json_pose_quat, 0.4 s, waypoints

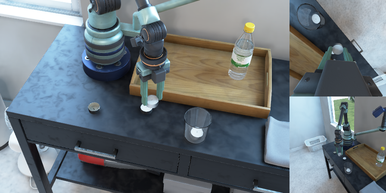R 251 229 904, 0 0 -100, 67 -74 0, 37. Camera 946 378 1673, -66 -16 -73, -25 97 1
{"arm": {"position": [0.251, 0.229, 0.904], "rotation": [0.000, -0.933, -0.361, -0.001], "gripper": 0.037}}

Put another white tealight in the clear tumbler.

{"arm": {"position": [0.244, 0.367, 0.889], "rotation": [0.001, -0.882, -0.471, -0.003], "gripper": 0.031}}
